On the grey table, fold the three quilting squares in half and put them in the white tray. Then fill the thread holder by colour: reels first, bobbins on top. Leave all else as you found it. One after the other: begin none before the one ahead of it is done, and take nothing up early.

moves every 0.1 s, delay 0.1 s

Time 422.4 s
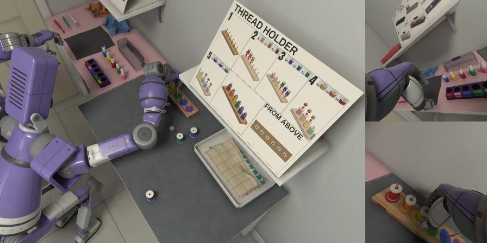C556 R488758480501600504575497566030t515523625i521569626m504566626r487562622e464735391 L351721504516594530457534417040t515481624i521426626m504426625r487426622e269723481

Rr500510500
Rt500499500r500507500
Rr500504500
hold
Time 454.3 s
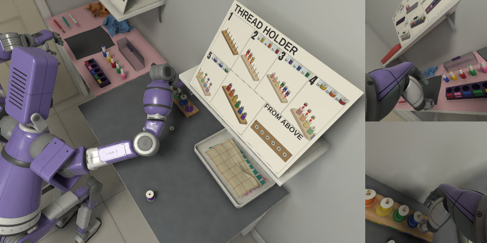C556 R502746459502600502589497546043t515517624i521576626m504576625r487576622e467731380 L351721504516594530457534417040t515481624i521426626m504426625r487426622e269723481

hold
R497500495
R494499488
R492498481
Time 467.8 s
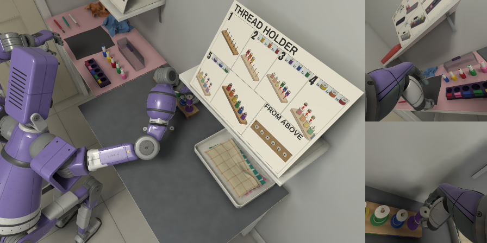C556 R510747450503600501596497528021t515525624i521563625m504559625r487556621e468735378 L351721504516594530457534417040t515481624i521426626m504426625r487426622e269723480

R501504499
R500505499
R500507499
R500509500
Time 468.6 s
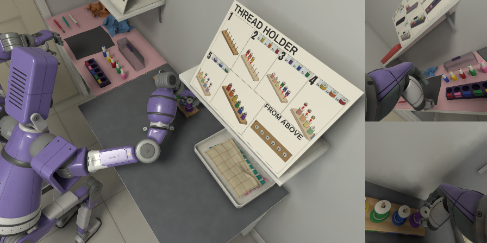C556 R510754450503600501596497528021t515525624i521563625m504559625r487556621e468738376 L351721504516594530457534417040t515481624i521426626m504426625r487426622e269723480

R500510500
R500508500
R500505500
R500503500
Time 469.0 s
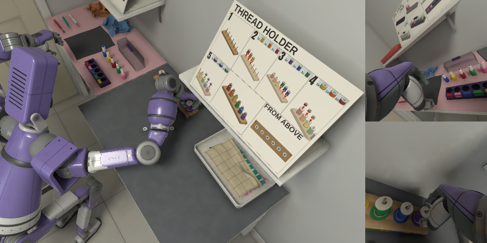C556 R510758450503600501596497528021t515525624i521563625m504559625r487556621e468740375 L351721504516594530457534417040t515481624i521426626m504426625r487426622e269723480

hold
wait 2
Rt501504499i500497499
Rt499500500i500499500m500499500
Rt500499500i500501500m500501500r500501500
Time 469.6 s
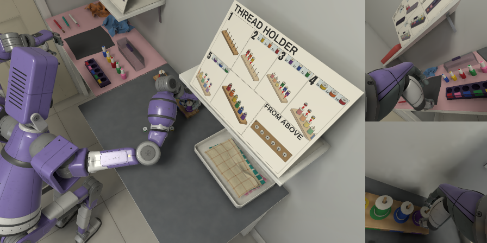C556 R510758450503600501596497528022t515525624i521563625m504559625r487556621e468740374 L351721504516594530457534417040t515481624i521426626m504426625r487426622e269723480

Rt500499500i500502500m500502500r500502500
Rt500498500i500503500m500503500r500503500
Rt500497500i500503500m500503500r500504500
Rt500493500i500508500m500513500r500510500
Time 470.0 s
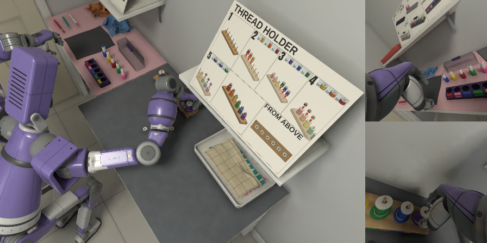C556 R510758450503600501596497528026t515523624i521566625m504561626r487558621e468740374 L351721504516594530457534417040t515481624i521426626m504426625r487426622e269723480

Ri500508500m500513500r500515500
Rt500498500r500514500
Ri500503500
hold
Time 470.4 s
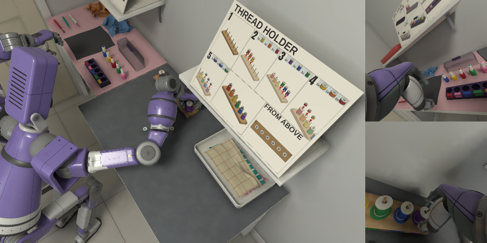C556 R510758450503600501596497528042t515517624i521574625m504574626r487573621e468740374 L351721504516594530457534417040t515481624i521426626m504426625r487426622e269723480

hold
Ri500501500m500501500r500501500
R500498500
R500495500
R500492500
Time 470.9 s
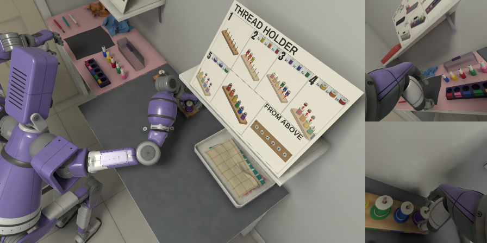C556 R510758450503600501596497528043t515518624i521576625m504576626r487576621e468740374 L351721504516594530457534417040t515481624i521426626m504426625r487426622e269723480

R500489500
R500487500
R499486500
R499484500
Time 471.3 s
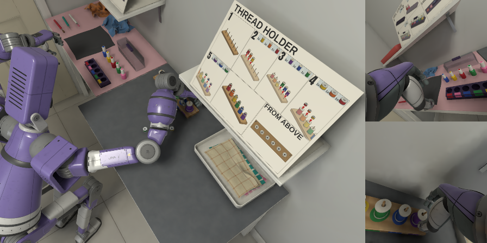C556 R510754450503600501596497528043t515518624i521576625m504576626r487577621e468738376 L351721504516594530457534417040t515481624i521426626m504426625r487426622e269723480

R499484499
R499487499
R499491500
hold
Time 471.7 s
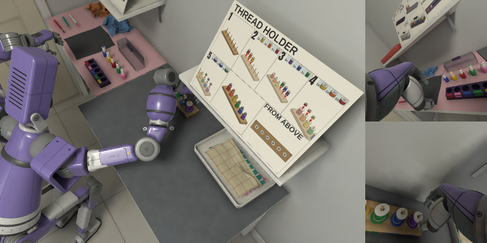C556 R509747449503600501596497528043t515518624i521576625m504576626r487577621e468735377 L351721504516594530457534417040t515481624i521426626m504426625r487426622e269723480

hold
hold
hold
R494500497i500499500m500499500r501499500
R488499495500499500500t500501500i500498500m500498500r501498500
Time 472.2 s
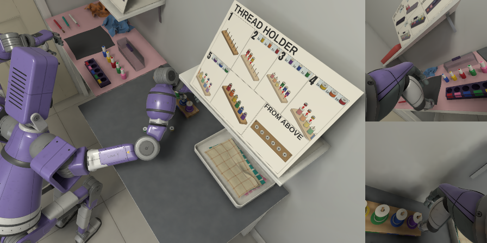C556 R509746450503600501596497528043t515518624i521576625m504576626r487577621e468734378 L351721504516594530457534417040t515481624i521426626m504426625r487426622e269723480

R482499494500497500500t500505500
R478499494500496500500t500502500i500498500m500498500
R477499493500496500500t500503500i500498500r500499500
R477500494500496500500t500501500i500498500m500498500r500498500
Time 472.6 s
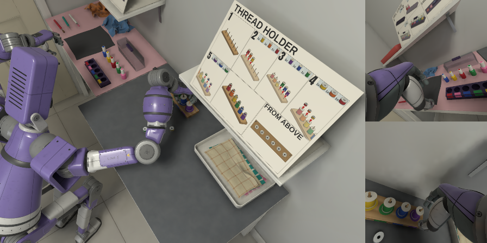C556 R502746447504600501595496531038t515521624i521574625m504574626r488575621e468735374 L351721504516594530457534417040t515481624i521426626m504426625r487426622e269723480

R479503497500496501500t500504500i500498500
R479505500500495501500t500501500i500498500m500498500
R478509501500495500500t500503500r500498500
R478512502500494500500t500507498i500496499m500497499r500497501
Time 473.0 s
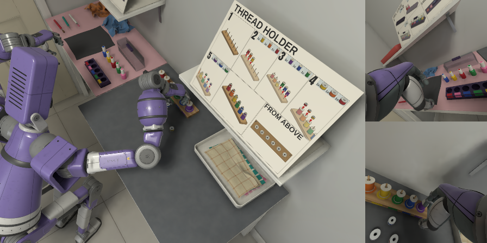C556 R493747446503600502593496537033t515523624i521571625m504572626r488573621e469737370 L351721504516594530457534417040t515481624i521426626m504426625r487426622e269723480

R479515503500494501500t500501500i500499500m500499500
R481515503500494501500t500504500i500498500m500498500r500498500
R484515502499495500500t500498501i500501501m499500500
R487514502500496500500t500504499i500498499m500498499
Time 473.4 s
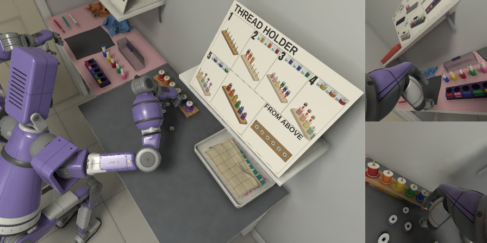C556 R484753447503600502589496545028t515527624i521569625m504570625r488570622e469740368 L351721504516594530457534417040t515481624i521426626m504426625r487426622e269723480

R491513502500496500500t500497500i501500500m500499500
R494511501500497501500i501500500
R496510500500498501500t500497501i500501501
R496509500500498500500
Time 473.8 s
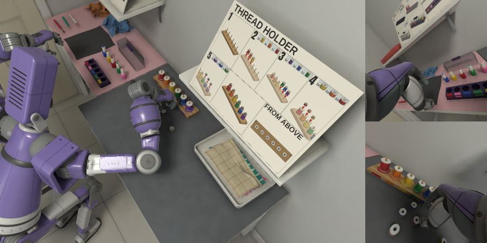C556 R480758447503600502587496550028t515526624i522569625m504568625r488569621e469742366 L351721504516594530457534417040t515481624i521426626m504426625r487426622e269723480

R497508500
R499506500
R500503500
hold
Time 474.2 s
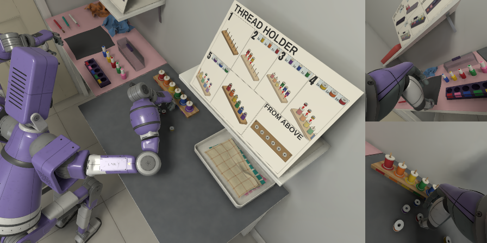C556 R479762447503600502586496551029t515525625i521569626m504568625r488569621e469743365 L351721504516594530457534417040t515481624i521426626m504426625r487426622e269723480

hold
R500502500
R500504500
R499506500
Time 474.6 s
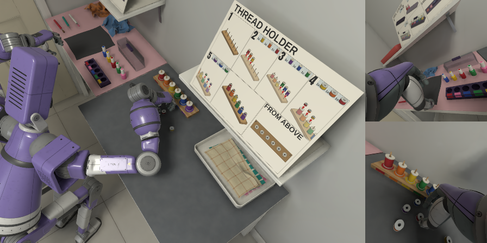C556 R479762447503600502586496551029t515525625i521569626m504568625r488569621e469743365 L351721504516594530457534417040t515481624i521426626m504426625r487426622e269723480

R499507500
R500508500
R500508500
R499507500
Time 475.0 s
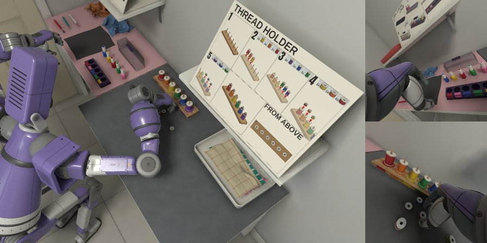C556 R479765447503600502586496551029t515525625i521569626m504568625r488569621e469744364 L351721504516594530457534417040t515481624i521426626m504426625r487426622e269723480

R499506500
R500504500
R500503500
hold
